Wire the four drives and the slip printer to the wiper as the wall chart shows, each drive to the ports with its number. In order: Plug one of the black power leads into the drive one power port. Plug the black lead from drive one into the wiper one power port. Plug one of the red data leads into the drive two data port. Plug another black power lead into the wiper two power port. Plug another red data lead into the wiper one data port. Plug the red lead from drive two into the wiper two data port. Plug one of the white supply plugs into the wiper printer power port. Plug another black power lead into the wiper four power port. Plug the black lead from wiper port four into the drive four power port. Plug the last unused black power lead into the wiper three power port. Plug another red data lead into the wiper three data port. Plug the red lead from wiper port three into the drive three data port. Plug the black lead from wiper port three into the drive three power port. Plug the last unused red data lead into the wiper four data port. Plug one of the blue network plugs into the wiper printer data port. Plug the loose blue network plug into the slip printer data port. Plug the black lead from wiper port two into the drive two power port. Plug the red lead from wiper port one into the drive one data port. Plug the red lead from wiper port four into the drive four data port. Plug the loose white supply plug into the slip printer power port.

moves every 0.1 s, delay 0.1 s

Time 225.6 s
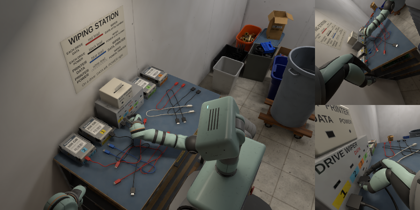C546 R459775490433554551564506576008t513525604i515553605m505538553e543763434 L428727347483598502484500401007t513475605i513446605m505463562e453731276

R498499502499501501500
Rt508528488i504474488
hold
R499500502t505516495i502485495
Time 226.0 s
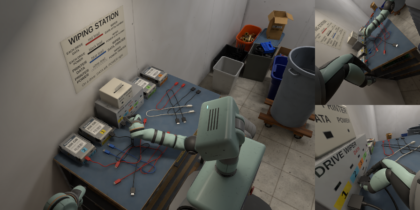C546 R459775490434554551565508576008t512525604i513553605m505538553e543763434 L428727347483598502484500401007t513475605i513446605m505463562e453731276

R500500502t500502500i501499500
R500499501501499500500t500499500i501501500
R500499501502498499500i501502500
R502500500502497499500t501499500i501502500
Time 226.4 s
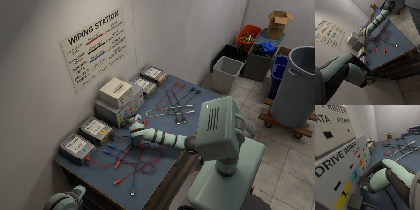C546 R458775490433554551564507576011t512523604i514555605m505538553e544763434 L427727347483599502484500401007t513475605i513446605m505463562e453731276

R506500498502496499500t501498500i501502500e510503506
R510499496502496499500t501493500i500506500m500499503
R510499494501496498500t501493500i499506500m500500505
R510499495501496498500t500495500m500500505
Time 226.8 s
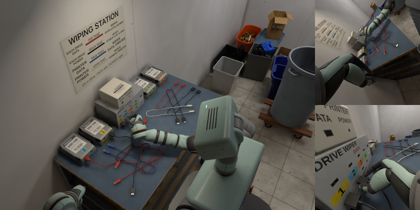C546 R461776489432554549560503580016t513519604i514559605m505537554e549766436 L427727347483599502484500401007t513475605i513446605m505463562e453731276

R509499495502497499500t500499500i499502500m500500505
R507500496502497499500m500499504
Ri499500500m500499504
R502499500
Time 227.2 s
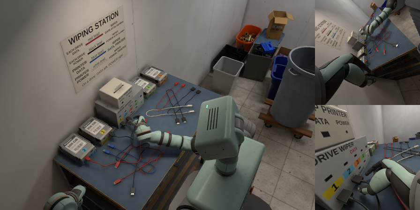C546 R463776486430555547556500583020t513516604i513562605m505537560e553767436 L427727347483599502484500401007t513475605i513446605m505463562e453731276

hold
hold
Rt500505500i500495500
R501499501t500511500i501489500
Rt500512500i501488500
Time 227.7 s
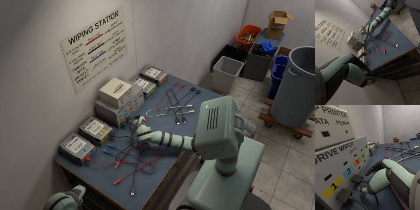C546 R463776486430555547556500583014t513520604i513558606m505537562e553767436 L427727347483599502484500401007t513475605i513446605m505463562e453731276

Rt500502499i500497499
R501499500t501507498i501492498m500500499
Rt500502500i500498500m500500501
Rt500501501
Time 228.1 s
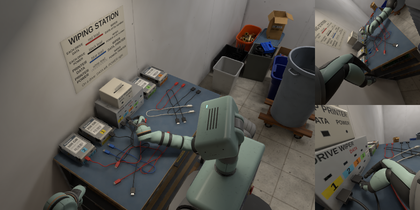C546 R463776486430555547556500583002t513528603i514549604m505537562e553767436 L427727347483599502484500401007t513475605i513446605m505463562e453731276

Rt499501501m500500501
Rt500502499i500497499
Rt500510497i501490497m500500497
Rt501515495i502484494
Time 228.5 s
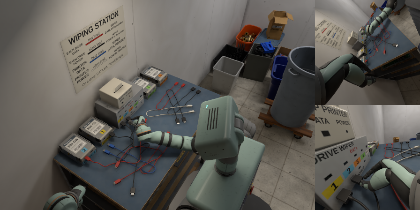C546 R463776486430555547556500583000t513530604i514547605m505537561e552767436 L427727347483599502484500401007t513475605i513446605m505463562e453731276

R501499501t501514495
Ri503486494m500500497
R500499500t501511496i502487495
R500500500t501509497i502489496m500500497
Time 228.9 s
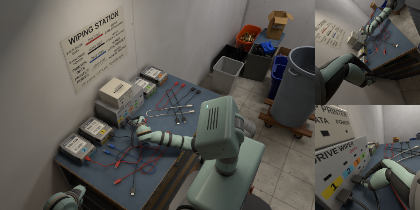C546 R463776487431555547556500583000t513532603i514547605m506537558e552767436 L427727347483598502484500401007t513475605i513446605m505463562e453731276

R499500500t500507498i501491497m500500497
R499499501500501500500t500505499i501493498
R497499502500502500500t500503499i501494498m500500497
R495498503500503500500t501502500i501495499
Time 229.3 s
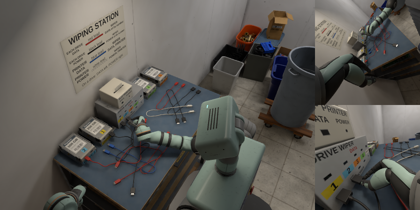C546 R463777487432555548557500582000t512532604i513548605m506537556e551767435 L428727347483598502484500401007t513475605i513446605m505463562e453731276

R494498504500503501500t501501500i500496499m500501500
R493498505500503501500t502500500i501497499m500500502
R492499506500503500500m500500503
R491499507500502500500m500499503
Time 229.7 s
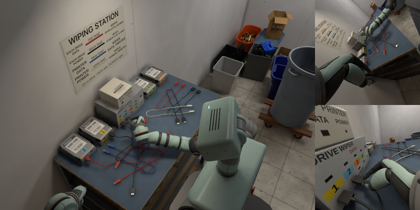C546 R462776487434555551562500579000t509532603i513549606m506537556e548766434 L428727347483598502484500401007t513475605i513446605m505463562e453731276

R491499507500502501500t504499501m500500503
R491499507
Rt505500501i501493498
Rm500500499
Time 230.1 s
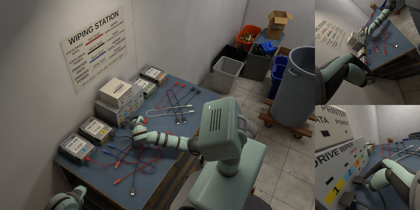C546 R462776488435555553563500577000t507534602i513550606m506537559e546765434 L428726347483598503484500401007t513475605i513446605m505463562e453731276

Ri501494498
Rt506498502i501494499
Ri501495499
Rt506497502m500500501
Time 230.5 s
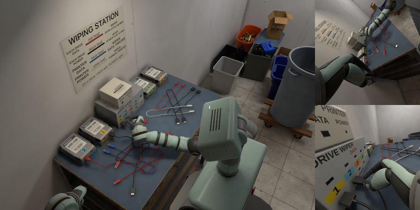C546 R462776488435555553563500577000t507534602i513550606m506537558e546765434 L428726347483598503484500401007t513475605i513446605m505463562e453731276

R492500505
R494499503m500500502
R496499502
R495498502i501496499
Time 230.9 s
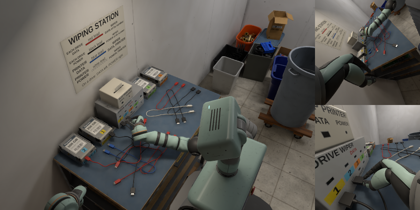C546 R462776487435555553563500577000t507534603i513550606m506537560e547765433 L428727347483598502484500401007t513475605i513446605m505463562e453731276

R494497503
R491498505m500500501
R491500506
R492501506
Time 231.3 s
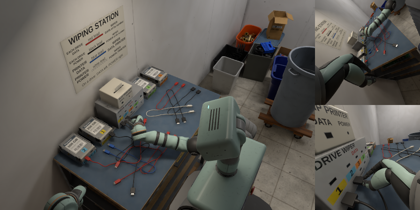C546 R461775488435555553563500578000t508534603i513550606m506537560e546765434 L428727347483598502484500401007t513475605i513446605m505463562e453731276

hold
hold
hold
hold
R496502504500498500500t505499501i501494499e501498507
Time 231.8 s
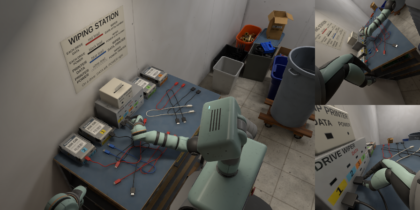C546 R461775488435555552563500578000t508534603i513550606m506537561e545765434 L428726347483598503484500401007t513475605i513446605m505463562e453731276

R499502502500496500500t506503500i502489497m500500499
R501501501500496500500t506509497i503484494m500500497
R503501499500496500500t505513495i503481492
Ri503481492m500500497
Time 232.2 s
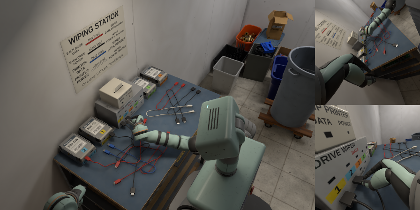C546 R462776487433555549559500581000t512533603i516549606m506537558e549766435 L427727347483599502484500401007t513475605i513446605m505463562e453731276

R501498499t502513495m500500497
hold
R499499499500499500500
R500499499m500500498
